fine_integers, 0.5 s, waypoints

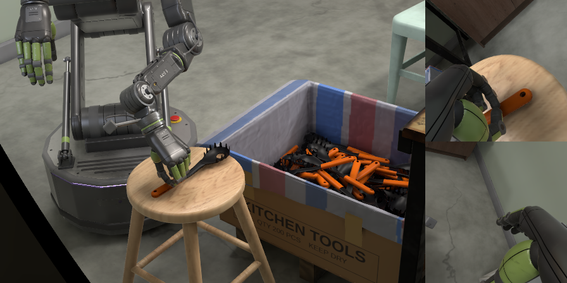R 544 -58 769, 0 -1 -100, 100 0 0, 96, tips 15 -12 123, 21 106 124, 4 106 125, -13 107 122, -28 104 102. L 601 176 459, 1 0 -100, -76 -64 0, 0, tips 17 -39 107, 20 -51 108, 7 -44 74, -10 -40 66, -21 -39 59. Camera 1905 240 1379, -85 3 -53, 8 99 -7
54442,-5846,76876,22205,22204,-107,9600,1495,-1204,12306,2111,10564,12424,395,10632,12533,-1254,10667,12163,-2815,10435,10223,60079,17605,45918,-28456,13233,-67,0,1740,-3862,10656,1971,-5110,10755,671,-4375,7403,-982,-3967,6601,-2140,-3907,5946

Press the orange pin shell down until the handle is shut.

54453,-5851,76861,22202,22201,-116,9600,1492,-1200,12307,2112,10562,12425,393,10631,12533,-1256,10666,12164,-2816,10434,10224,59982,17618,44742,-28467,13235,-17,0,2110,-6245,8885,2399,-3013,8986,671,-4376,7103,-983,-3967,6301,-2040,-3907,5646
